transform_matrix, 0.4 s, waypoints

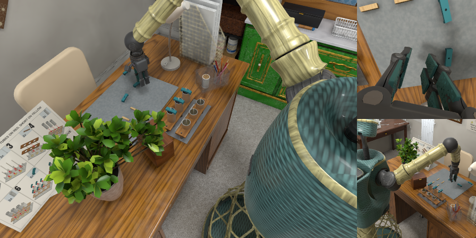R 771 -420 119, -1 -1 -100, 78 -62 -1, 30. Base. Camera 296 335 942, 21 -56 -80, -95 -32 -3
matrix: 0.620 0.785 -0.012 0.771 0.785 -0.620 -0.005 -0.420 -0.012 -0.006 -1.000 0.119; gripper: 0.030
base: 0.000 0.000 0.000

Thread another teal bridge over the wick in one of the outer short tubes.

matrix: 0.301 0.954 -0.001 0.850 0.954 -0.301 -0.002 -0.476 -0.002 0.000 -1.000 0.064
